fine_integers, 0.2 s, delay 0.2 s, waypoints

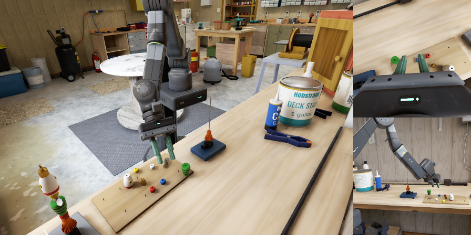R 599 -439 94, 65 -12 -75, -15 -99 2, 30. Camera 1022 -670 495, -74 48 -48, 56 82 -4
59873,-43934,9418,28605,-2030,10844,3033

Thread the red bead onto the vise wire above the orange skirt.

61510,-50389,5818,27633,-5207,10635,3034
